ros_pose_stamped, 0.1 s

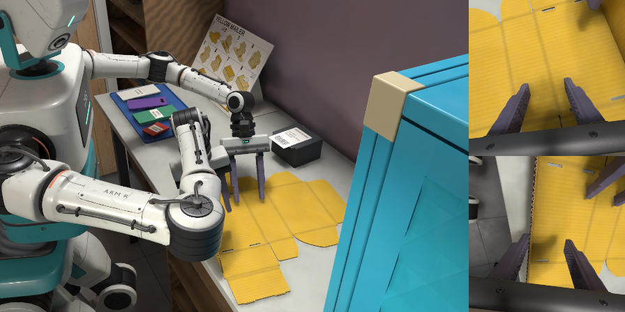R 406 -65 75, 21 1 -98, 97 9 21, 61. L 522 41 19, 1 -51 -86, -100 -1 -1, 59. Base. Camera 285 -853 780, 17 81 -56, 98 -19 2
right_pose: {position: {x: 0.4065, y: -0.0654, z: 0.0748}, orientation: {x: 0.670, y: 0.735, z: 0.077, w: 0.073}}
right_gripper: {position: 0.0606}
left_pose: {position: {x: 0.5217, y: 0.0411, z: 0.0192}, orientation: {x: 0.684, y: -0.680, z: 0.190, w: 0.183}}
left_gripper: {position: 0.0595}
base: {forward: 0.0000, left: 0.0000, turn_left: 0.000}

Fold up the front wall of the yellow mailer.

right_pose: {position: {x: 0.4369, y: -0.0624, z: 0.0666}, orientation: {x: 0.668, y: 0.732, z: 0.100, w: 0.094}}
right_gripper: {position: 0.0601}
left_pose: {position: {x: 0.5167, y: 0.0404, z: 0.0104}, orientation: {x: 0.683, y: -0.682, z: 0.184, w: 0.183}}
left_gripper: {position: 0.0597}
base: {forward: -0.0001, left: -0.0002, turn_left: -0.001}
